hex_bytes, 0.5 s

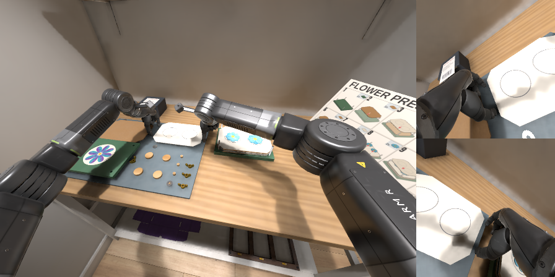R -10 401 497, -7 100 2, 17 -1 99, 39, tips 15 10 125, 15 84 125, 6 44 74, -10 40 66, -21 39 60. L -257 401 540, 7 100 0, -17 1 -98, 39, tips 15 -10 124, 15 -84 126, 6 -44 75, -10 -40 66, -21 -39 60. Base. Head 0 30. Camera 433, 0 65 76, 100 0 0

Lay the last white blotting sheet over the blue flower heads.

7FC7F483580080080097780080080080080080080080080080080080080080080080080283480080080095D800800800800800800800800800800800800800800800800800800800800
